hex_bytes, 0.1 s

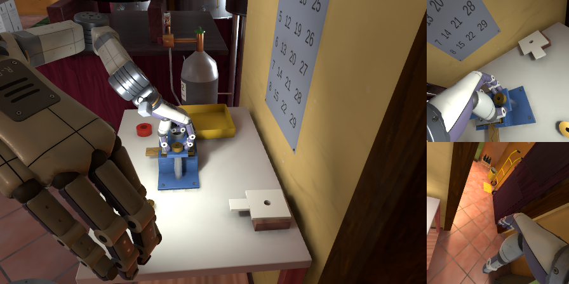R -102 200 178, 0 100 0, 92 0 -38, 96, tips 15 -12 123, 21 106 124, 4 106 125, -13 107 122, -28 104 102. L -87 473 680, -1 100 0, -94 -1 -34, 37, tips 15 -20 124, 24 -72 125, 6 -73 125, -9 -39 64, -21 -40 58. Base. Camera 598, 2 56 83, 100 -3 0

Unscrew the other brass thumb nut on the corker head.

8008008008008008000008008008008008008008008008008008008008008008007FC7FE80180A7F8A449DB8008008008008008008008008008007F4804800800800800800800
